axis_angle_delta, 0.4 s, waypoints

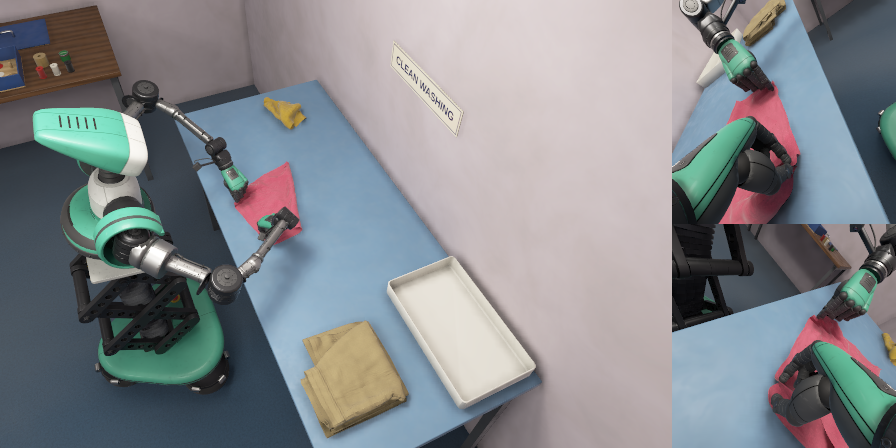R 484 -133 814, 1 -1 -100, -36 93 -1, 7, tips 15 31 123, 16 64 124, 6 43 72, -10 40 64, -21 39 58. L 434 92 829, 0 1 -100, -30 95 1, 0, tips 13 -41 122, 17 -54 124, 6 -45 63, -10 -43 56, -22 -41 51. Base. Camera 190 -1274 2320, 28 57 -77, 91 -42 2

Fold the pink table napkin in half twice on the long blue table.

right position: 0.0 -0.2 -0.4; rotation: -0.97 -0.02 -0.22 0.3; gripper: 0.1; thumb: 0.0 0.3 0.0; index: 0.1 -0.4 0.0; middle: 0.0 0.0 -0.5; ring: 0.0 0.0 -0.4; little: 0.1 0.0 -0.4
left position: 0.0 0.0 0.0; thumb: 0.6 -2.8 -1.4; index: 0.6 2.7 -1.5; middle: 0.0 0.0 0.0; ring: 0.0 0.1 0.1; little: 0.0 0.0 0.0
base: 0.0 0.0 0.0
